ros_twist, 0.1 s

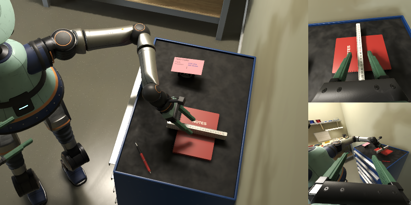R 372 -53 316, -25 95 -16, 95 21 -23, 80. L 516 518 54, 49 49 -72, 71 -70 1, 50. Camera 1120 -55 1490, -45 30 -84, 52 85 2

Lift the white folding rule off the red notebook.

right_twist: {linear: {x: 0.000, y: 0.000, z: 0.000}, angular: {x: 0.00, y: 0.00, z: 0.00}}
right_gripper: {position: 0.080}
left_twist: {linear: {x: 0.036, y: 0.034, z: -0.048}, angular: {x: 0.00, y: 0.00, z: 0.00}}
left_gripper: {position: 0.050}
